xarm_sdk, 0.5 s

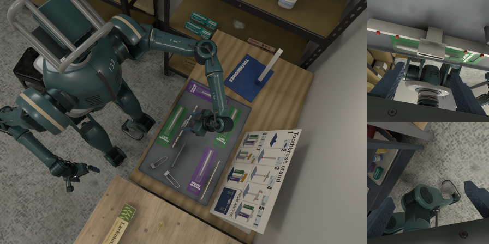R 165 -310 663, 26 19 -94, -45 -84 -30, 110. L 426 161 947, -66 -11 -75, 16 -99 1, 71. Base. Camera 596 -206 2002, -16 31 -94, 78 62 7
right.set_servo_cartesian([164.5, -309.9, 662.7, -162.5, -7.8, -30.6])
right.set_gripper_position(850)
left.set_servo_cartesian([426.3, 161.2, 946.9, 179.5, 41.7, 8.7])
left.set_gripper_position(552)
base.move(0.0, 0.0, 0.0)

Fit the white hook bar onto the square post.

right.set_servo_cartesian([164.6, -309.9, 662.7, -162.5, -7.8, -30.6])
left.set_servo_cartesian([418.2, 160.1, 904.6, 180.0, 42.0, 9.5])
left.set_gripper_position(459)
